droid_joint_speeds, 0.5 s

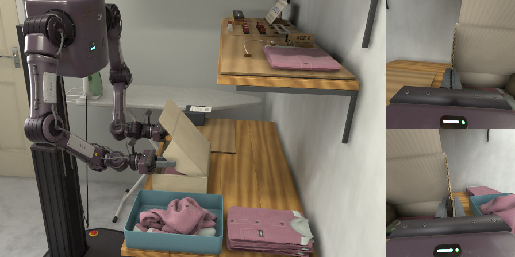R joints 7 28 -79 74 71 6 43, 464 -125 138, 99 13 5, 13 -99 0, 16. L joints 1 21 -75 73 83 1 38, 428 147 137, 99 13 4, 13 -99 0, 2. Torso joints 922. Base. Camera 775 -1262 798, -19 89 -41, 98 22 2

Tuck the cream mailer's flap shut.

[-0.28, 0.14, 0.18, 0.29, -0.08, 0.15, -0.22, 0.85, 0.00, 0.00, 0.00, 0.00, 0.00, 0.00, 0.00, 1.00, -0.001, 0.000, 0.000, 0.000]
